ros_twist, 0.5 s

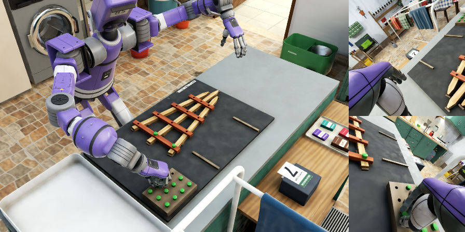R 662 -276 51, 0 0 -100, 60 80 0, 7, tips 15 34 124, 24 56 126, 6 57 125, -10 40 65. L 472 387 229, 0 0 -100, -97 25 0, 96, tips 15 12 123, 21 -106 124, 4 -106 125, -13 -107 122. Base. Camera 1214 -783 1007, -52 55 -65, 73 68 0

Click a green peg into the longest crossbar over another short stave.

right_twist: {linear: {x: -0.009, y: 0.005, z: 0.068}, angular: {x: 0.00, y: 0.00, z: 0.05}}
right_gripper: {position: 0.000}
right_thumb: {thumb_x: 0.000, thumb_y: 0.000, thumb_z: 0.001}
right_index: {index_x: -0.001, index_y: -0.002, index_z: 0.000}
right_middle: {middle_x: 0.000, middle_y: -0.002, middle_z: -0.001}
right_ring: {ring_x: 0.000, ring_y: 0.001, ring_z: -0.008}
left_twist: {linear: {x: 0.000, y: 0.000, z: 0.000}, angular: {x: 0.00, y: 0.00, z: 0.00}}
left_gripper: {position: 0.096}
left_thumb: {thumb_x: 0.000, thumb_y: 0.000, thumb_z: 0.000}
left_index: {index_x: 0.000, index_y: 0.000, index_z: 0.000}
left_middle: {middle_x: 0.000, middle_y: 0.000, middle_z: 0.000}
left_ring: {ring_x: 0.000, ring_y: 0.000, ring_z: 0.000}
cmd_vel: {linear: {x: 0.000, y: 0.000}, angular: {z: 0.000}}
